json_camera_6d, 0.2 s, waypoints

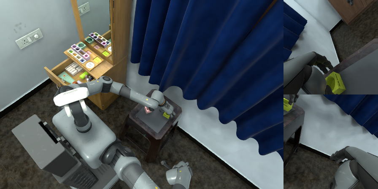R 227 478 1188, -12 50 86, 84 -41 35, 96, tips 17 -13 122, 29 106 123, 6 107 125, -18 107 121. L 182 142 1382, -2 35 94, -88 -44 14, 67, tips 16 -5 124, 27 -89 125, 6 -89 124, -13 -40 66. Base. Camera 1365, 11 -50 -86
{"right": {"position": [0.227, 0.478, 1.188], "rotation": [-0.529, -0.762, 0.374, 0.841, -0.411, 0.353], "gripper": 0.096, "thumb": [0.017, -0.013, 0.122], "index": [0.029, 0.106, 0.123], "middle": [0.006, 0.107, 0.125], "ring": [-0.018, 0.107, 0.121]}, "left": {"position": [0.182, 0.142, 1.382], "rotation": [-0.465, 0.825, -0.321, -0.885, -0.443, 0.144], "gripper": 0.067, "thumb": [0.016, -0.005, 0.124], "index": [0.027, -0.089, 0.125], "middle": [0.006, -0.089, 0.124], "ring": [-0.013, -0.040, 0.066]}, "base": [0.000, 0.000, 0.000]}

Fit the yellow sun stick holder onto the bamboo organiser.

{"right": {"position": [0.227, 0.478, 1.188], "rotation": [-0.529, -0.762, 0.373, 0.841, -0.411, 0.353], "gripper": 0.096, "thumb": [0.017, -0.013, 0.122], "index": [0.029, 0.106, 0.124], "middle": [0.006, 0.107, 0.125], "ring": [-0.018, 0.107, 0.121]}, "left": {"position": [0.192, 0.147, 1.385], "rotation": [-0.532, 0.795, -0.292, -0.846, -0.501, 0.181], "gripper": 0.068, "thumb": [0.017, -0.004, 0.124], "index": [0.028, -0.089, 0.125], "middle": [0.006, -0.089, 0.124], "ring": [-0.013, -0.040, 0.066]}, "base": [0.000, 0.000, 0.000]}
